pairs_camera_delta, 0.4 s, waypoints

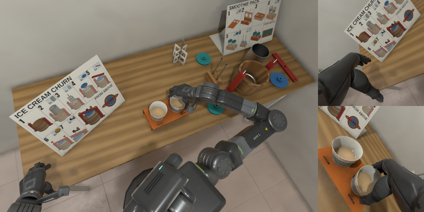R 99 -24 948, -8 42 91, -78 -59 20, 88, tips 15 -5 124, 21 102 125, 4 94 126, -13 96 121, -28 96 106. L -395 274 673, -8 42 91, 48 81 -33, 96, tips 15 12 123, 21 -104 125, 4 -106 125, -13 -107 121, -28 -104 102. Base. Camera 949, 8 -42 -90

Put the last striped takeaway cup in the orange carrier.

R: position x=+1 y=+2 z=+3 rotation rx=-0.3 ry=+0.3 rz=-0.1 grip=-8 thumb thumb_x=+0 thumb_y=-1 thumb_z=+1 index index_x=+0 index_y=+1 index_z=+0 middle middle_x=+0 middle_y=+3 middle_z=+0 ring ring_x=+0 ring_y=+3 ring_z=+0 little little_x=+0 little_y=+2 little_z=-1 | L: position x=+0 y=+0 z=+0 thumb thumb_x=+0 thumb_y=+0 thumb_z=+1 index index_x=+0 index_y=-2 index_z=+0 middle middle_x=+0 middle_y=+0 middle_z=+0 ring ring_x=+0 ring_y=+0 ring_z=+0 little little_x=+0 little_y=+0 little_z=+0 | base forward=+0 left=+0 turn_left=+0.0
